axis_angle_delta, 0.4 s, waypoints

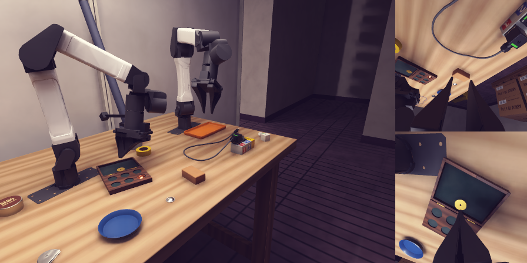R 140 -159 58, 2 -24 -97, -22 95 -24, 0. L 307 114 162, 9 -45 -89, 98 19 1, 27. Camera 742 -615 383, -52 79 -33, 84 55 -2

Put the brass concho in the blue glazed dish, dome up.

right position: 1.2 -0.7 -0.5; rotation: 0.29 0.44 -0.85 24.5
left rotation: -0.77 0.45 -0.46 0.1; gripper: 2.8
